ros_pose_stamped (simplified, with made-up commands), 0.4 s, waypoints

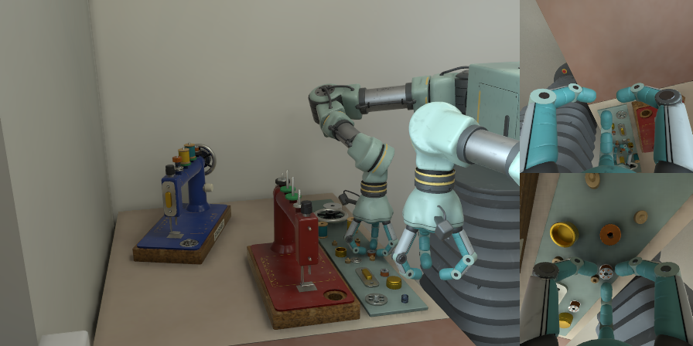R 324 -115 16, 0 0 -100, -99 -10 0, 29, tips 0 -23 133, 19 11 133, -19 11 133. L 359 302 167, 0 0 -100, 95 30 0, 33, tips 0 24 133, 21 -12 132, -21 -12 132. Base. Camera 711 1112 600, -10 -95 -29, -99 11 -3
right_pose: {position: {x: 0.3237, y: -0.1151, z: 0.0159}, orientation: {x: -0.742, y: 0.671, z: -0.002, w: 0.001}}
right_gripper: {position: 0.0290}
right_thumb: {thumb_x: 0.0000, thumb_y: -0.0226, thumb_z: 0.1326}
right_index: {index_x: 0.0194, index_y: 0.0112, index_z: 0.1327}
right_middle: {middle_x: -0.0195, middle_y: 0.0114, middle_z: 0.1327}
left_pose: {position: {x: 0.3593, y: 0.3018, z: 0.1675}, orientation: {x: 0.592, y: 0.806, z: -0.001, w: 0.002}}
left_gripper: {position: 0.0329}
left_thumb: {thumb_x: 0.0000, thumb_y: 0.0243, thumb_z: 0.1326}
left_index: {index_x: 0.0212, index_y: -0.0123, index_z: 0.1325}
left_middle: {middle_x: -0.0212, middle_y: -0.0121, middle_z: 0.1325}
base: {forward: 0.0000, left: 0.0000, turn_left: 0.000}

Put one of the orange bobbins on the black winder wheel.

right_pose: {position: {x: 0.3240, y: -0.1149, z: 0.0099}, orientation: {x: -0.742, y: 0.671, z: -0.002, w: 0.001}}
right_gripper: {position: 0.0146}
right_thumb: {thumb_x: 0.0000, thumb_y: -0.0157, thumb_z: 0.1327}
right_index: {index_x: 0.0120, index_y: 0.0070, index_z: 0.1328}
right_middle: {middle_x: -0.0131, middle_y: 0.0071, middle_z: 0.1328}
left_pose: {position: {x: 0.3594, y: 0.3019, z: 0.1674}, orientation: {x: 0.592, y: 0.806, z: 0.000, w: 0.002}}
left_gripper: {position: 0.0332}
left_thumb: {thumb_x: 0.0000, thumb_y: 0.0244, thumb_z: 0.1327}
left_index: {index_x: 0.0214, index_y: -0.0126, index_z: 0.1326}
left_middle: {middle_x: -0.0217, middle_y: -0.0126, middle_z: 0.1326}
base: {forward: 0.0001, left: 0.0001, turn_left: 0.000}
